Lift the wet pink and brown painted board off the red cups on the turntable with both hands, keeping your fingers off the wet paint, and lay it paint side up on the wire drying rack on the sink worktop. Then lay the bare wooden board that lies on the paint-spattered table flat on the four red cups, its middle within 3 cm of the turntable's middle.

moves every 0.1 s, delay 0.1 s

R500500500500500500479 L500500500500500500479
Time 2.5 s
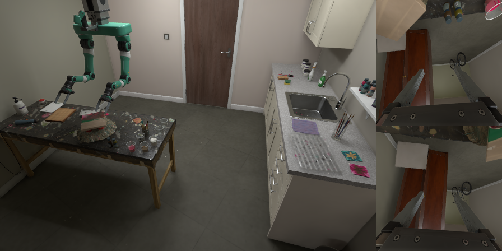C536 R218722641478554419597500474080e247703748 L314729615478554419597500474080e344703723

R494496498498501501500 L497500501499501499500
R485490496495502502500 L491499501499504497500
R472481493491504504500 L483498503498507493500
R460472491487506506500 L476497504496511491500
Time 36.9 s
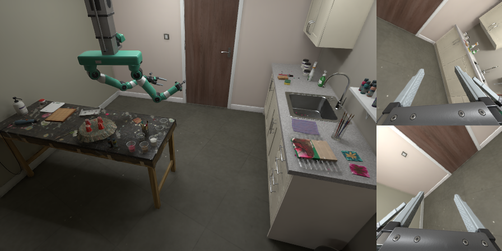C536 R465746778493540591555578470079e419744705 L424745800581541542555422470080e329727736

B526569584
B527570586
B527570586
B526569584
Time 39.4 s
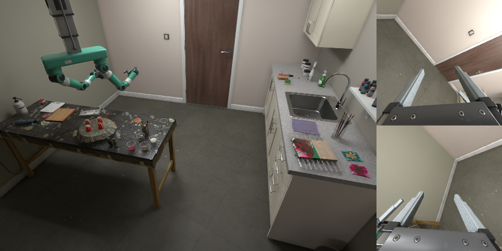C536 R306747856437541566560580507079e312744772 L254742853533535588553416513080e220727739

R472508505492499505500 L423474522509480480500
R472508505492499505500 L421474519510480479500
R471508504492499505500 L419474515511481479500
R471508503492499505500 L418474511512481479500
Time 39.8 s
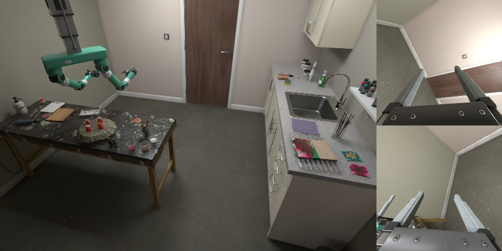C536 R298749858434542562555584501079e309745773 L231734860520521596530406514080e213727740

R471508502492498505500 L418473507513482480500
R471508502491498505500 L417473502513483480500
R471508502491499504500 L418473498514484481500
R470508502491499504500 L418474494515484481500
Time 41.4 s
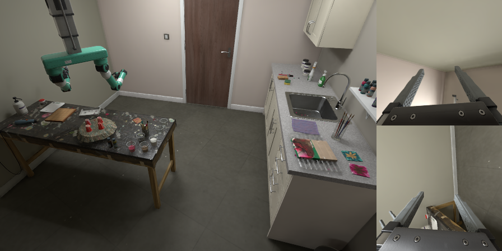C536 R259760856424551540541586469079e295746776 L130700839457459580465426443080e183728734

R463510489489500502500 L445472442520493503500
R460512486488499502500 L451470439518494508500
R454514482485499502500 L460469435515496516500
R448516477484499502500 L470471433511499523500
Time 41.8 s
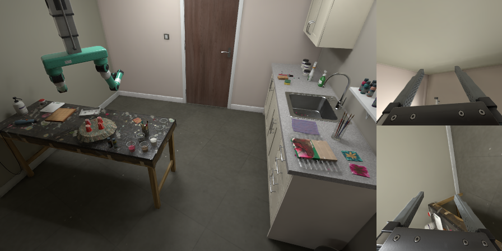C536 R247763853423554534539582459079e291747775 L112691821451442565470441425080e176728730

R443518472482499501500 L486481441502503530500
R442518468482500500500 L500495453493507534500
R445518467483500499500 L510517469483511532500
R450517467484500499500 L514537480475514528500
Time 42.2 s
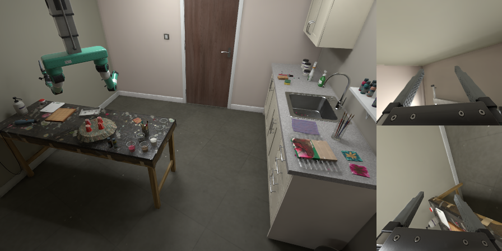C536 R230769845422558522539574444079e285748774 L105684801471427562486439422080e166729721

R455516467485500499500 L513556487468515522500
R459514467486500498500 L510569489464514516500
R462513467487500498500 L504579487462512511500
R465512468489500498500 L500584482461511506500
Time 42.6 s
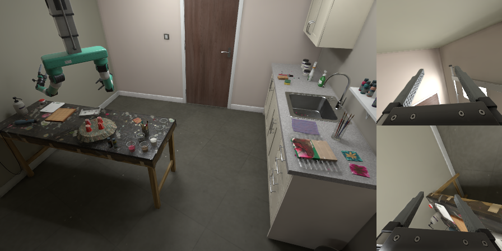C536 R214774834423562512540562432079e279748771 L109698795501445584496416445080e159729711

R469512469490500498500 L496585476461509502500
R472511470490500497500 L494584470462507498500
R474511470490500497500 L493582465463505495500
R476511471491500497500 L492580459464503493500
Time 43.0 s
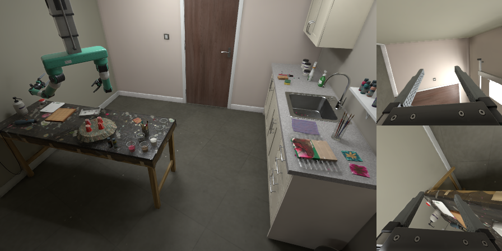C536 R203778824425566505541552425079e276749768 L108725788512484598496401485080e155729704

R477510471492501497500 L492576454465501491500
R478510470492501497500 L493572448465500490500
R479509470492501497500 L494568444466498488500
R479509469492500497500 L495564440467497487500
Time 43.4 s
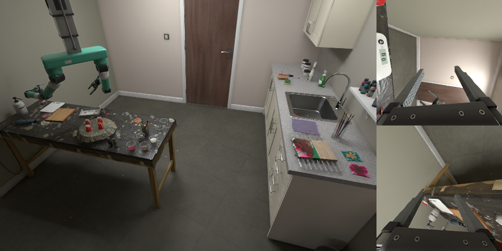C536 R196781815427568499542543420079e273749766 L106750774515521597487404523080e153729697

R480510468492500497500 L497560436468495485500
R481510467493500496500 L499556433469494484500
R482511466493501496500 L502552430469493483500
R482511464493501496500 L505549427470492482500
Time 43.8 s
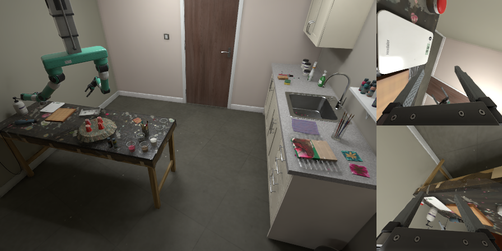C536 R189784805430571493543535417079e271749763 L105770754517551584470421554080e152730691

R482511462492501495500 L509544425470491481500
R483512459492501495500 L513540423471490480500
R483512455492501494500 L517535423471489479500
R484513450491502494500 L521531423472488478500
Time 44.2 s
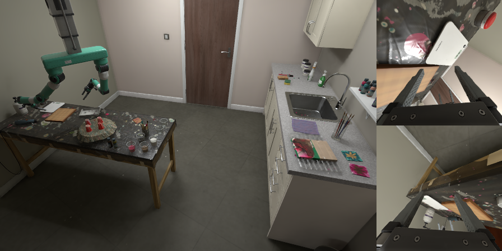C536 R184788793433574488544525414079e269750760 L107785731523572566450450571080e151729685

R485514445491502493500 L524526427474487477500
R486515441491502493500 L526521435477488479500
R488515441492502493500 L522516453483492483500
R491514444492502493500 L517512471490496489500
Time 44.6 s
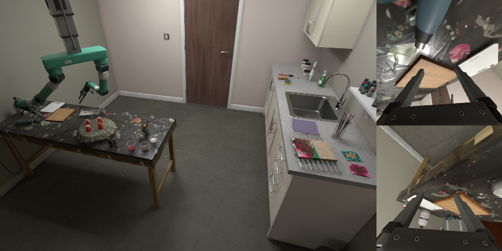C536 R178793776439577482543514411079e267751755 L114794707534581548432486572080e151728679

R494512451493501494500 L510508487495499494500
R496510460495501495500 L507506495498500497500
R499507473 L504504499
R500503486498500498500 L502502501500501499500
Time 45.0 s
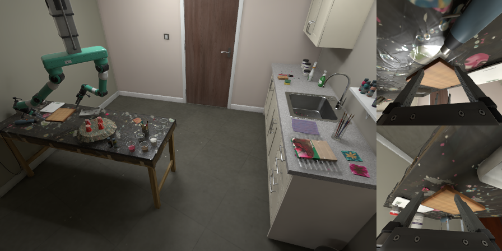C536 R176797759444580477542504409079e266751751 L119797699541581542429500570080e150727677

R500501495499500499500
hold
hold
hold
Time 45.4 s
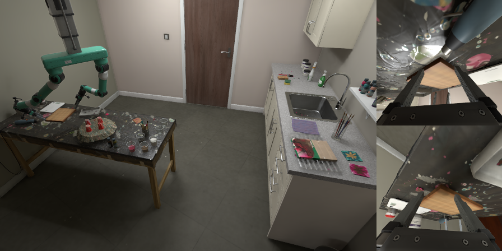C536 R176798755445580477542502409079e266751750 L119798699542581541429500571080e149726677

R500501494499500499500 L501501500
R500502489 L501502500
R500502489
R500502493
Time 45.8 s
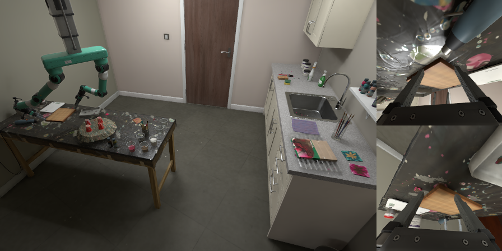C536 R176798753446581476542501409079e266751750 L120798699542581541429500571080e149726677

hold
L500500500
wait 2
R499506499 L502506501
R497512497 L503512502
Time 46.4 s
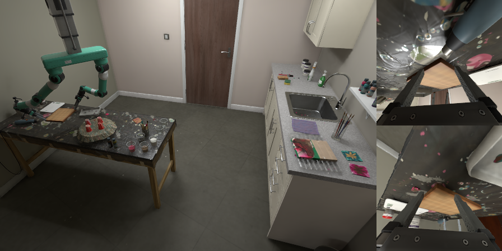C536 R176798752446581476542501409079e266751749 L120798699542581541429500571080e149727677

R495518495 L505518503
R494519493 L506519504e482479501
R493516493 L507517504e488486501
R492512492 L507513505500500500500e498498503
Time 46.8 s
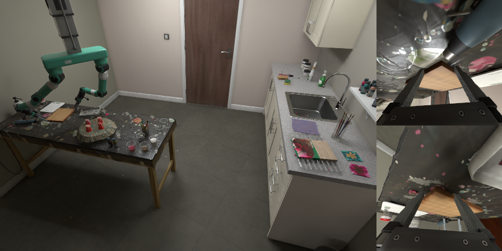C536 R175803751446581476542500409079e266751749 L121803700542581542429500571080e147724678

R492507493500501500500 L506508506e512517504
R493504493 L507505506
R494502494 L506501506
R494500494 L507500506
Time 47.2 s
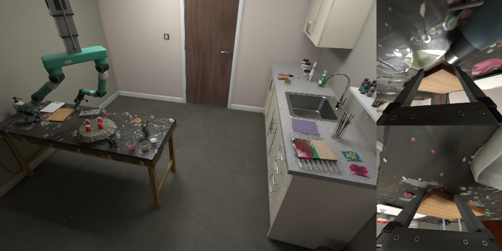C536 R172806749446581476541500409079e264750748 L123806702542581541429500571080e148726679

R495500495 L506500505
R494500495 L506500505
hold
hold
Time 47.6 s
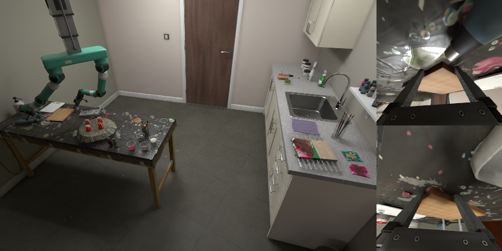C536 R171807748447581477541501409080e263750748 L124806703541582541429500571080e153731679

hold
hold
R495499495499499501497 L506500505502500498497
hold
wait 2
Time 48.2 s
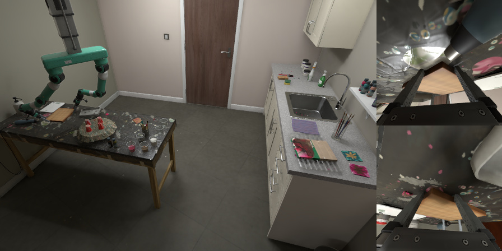C536 R171807748447582477541501409080e263750748 L124806703540582540429500571080e154732680

R494499495498500502497
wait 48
R495497495 L506498505e500498501
R495492495e497491500 L506493505e500493501
R495484495e497484500 L506485505e500485501
R494474495499499502497e497477500 L506477505e501479501
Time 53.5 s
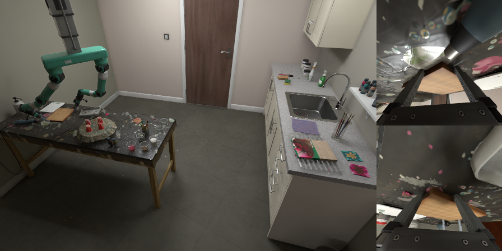C536 R172806748447582477541501409079e263749748 L124806703540582540429500571080e154731680

R493466496499499502500e497472500 L506470505e503477501
R493462496e498471500 L506466505e505476501
R494463496499500502497e498471500 L507467505e504475501
R494465495e498471500 L506468505e503474501
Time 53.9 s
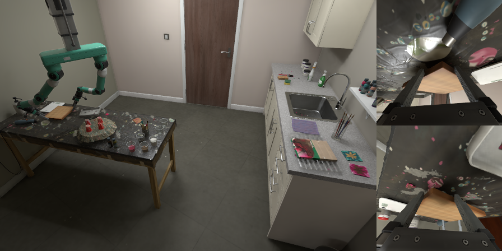C536 R172798748448582477541501409079e262742748 L124797703540582540430500571080e154724680

R494467495e499471500 L506470505e501473501
R494469495e498471500 L506473504e500472501
R493468495e498471500 L506472505e501472501
R493468496e498471500 L506473505e501472501
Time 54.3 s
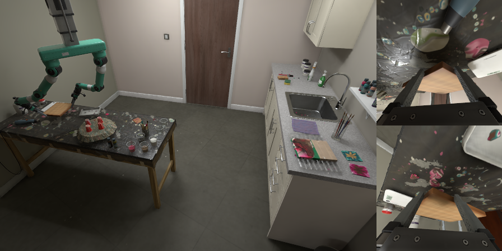C536 R172788748448582477541501409079e262732748 L124787703540582540430500571080e155715680

R493468496e498471500 L506472505e501472501
R494468496e499471500 L507473505e501472501
R494468495e499471500 L507473505e500471501
R494467495e499470500 L507472505e501471501
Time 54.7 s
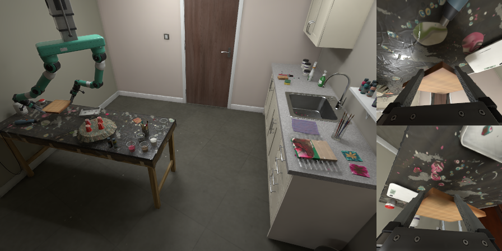C536 R172779748448582477541501409079e262723748 L124778703540582540430499571080e155706680

R493468495e498470500 L506472505e500470501
R493471495e498470500 L506474505e498469501
R493476495e498473500 L506480505e497471501
Le497480501
